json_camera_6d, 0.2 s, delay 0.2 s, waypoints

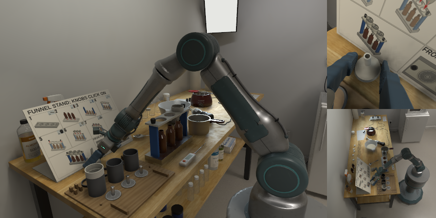R -291 214 922, -61 69 39, 25 -30 92, 59. Base. Camera 484, -4 -96 -29
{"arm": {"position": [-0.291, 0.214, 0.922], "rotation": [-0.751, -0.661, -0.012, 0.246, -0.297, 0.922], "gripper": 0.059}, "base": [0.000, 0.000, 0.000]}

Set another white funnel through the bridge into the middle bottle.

{"arm": {"position": [-0.290, 0.182, 0.909], "rotation": [-0.746, -0.666, -0.019, 0.243, -0.298, 0.923], "gripper": 0.049}, "base": [0.000, 0.001, 0.000]}
